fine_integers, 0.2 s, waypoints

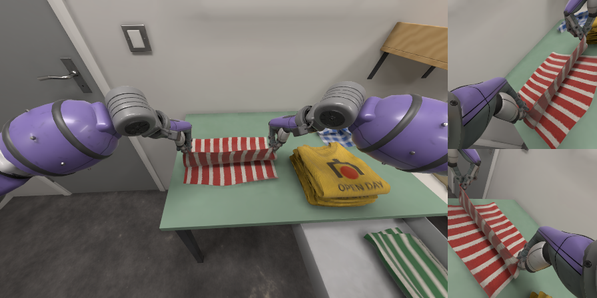R 538 -166 910, 0 0 -100, 91 42 0, 0, tips 14 46 123, 22 50 126, 6 51 127, -12 47 122. L 523 122 908, 0 0 -100, -95 33 0, 0, tips 13 -49 123, 22 -53 126, 2 -48 126, -12 -47 122. Base. Head 0 45. Camera 186 0 1250, 71 0 -71, 0 -100 0
53838,-16617,90953,16864,26477,-23,0,1377,4618,12341,2241,5030,12571,597,5121,12709,-1216,4721,12176,52330,12172,90839,18238,-25568,7,0,1350,-4879,12273,2228,-5252,12630,250,-4787,12598,-1245,-4669,12206,0,0,0,-14,7838

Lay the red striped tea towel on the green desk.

52209,-16829,88253,16907,26409,76,0,1923,7777,10566,1858,2834,11484,482,3658,11894,-1216,4743,12175,50701,12189,88240,18314,-25536,96,0,1924,-7868,10497,1861,-2868,11435,573,-3608,11876,-1243,-4755,12205,65,-3,0,-16,7834
